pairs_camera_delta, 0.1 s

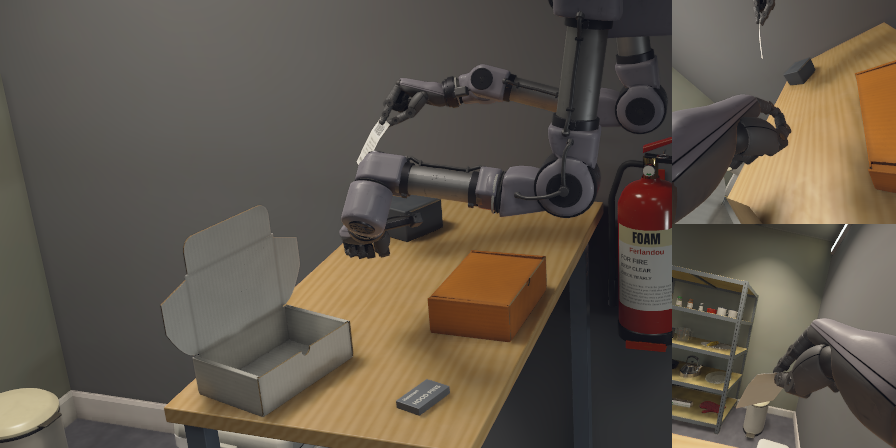R 105 -218 2092, -67 73 13, -69 -68 23, 0, tips 14 40 123, 21 49 125, 5 45 63, -12 43 56, -28 40 51. L 77 81 1806, 15 83 53, 15 51 -84, 0, tips 32 -78 94, 26 -110 121, 5 -40 64, -11 -38 59, -27 -36 54. Base. Camera 1665, -11 -94 -34

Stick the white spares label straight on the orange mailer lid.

R: position x=-10 y=+23 z=-24 rotation rx=-1.5 ry=-9.7 rz=-2.4 thumb thumb_x=+2 thumb_y=+9 thumb_z=-3 index index_x=-1 index_y=-10 index_z=-4 middle middle_x=+0 middle_y=+0 middle_z=+0 ring ring_x=+0 ring_y=-1 ring_z=+0 little little_x=+0 little_y=+0 little_z=+0 | L: position x=+0 y=+0 z=+0 rotation rx=-0.1 ry=+0.1 rz=+0.0 thumb thumb_x=+0 thumb_y=+0 thumb_z=+1 index index_x=+0 index_y=+0 index_z=+0 middle middle_x=+0 middle_y=+0 middle_z=+0 ring ring_x=+0 ring_y=+0 ring_z=+0 little little_x=+0 little_y=+0 little_z=+0
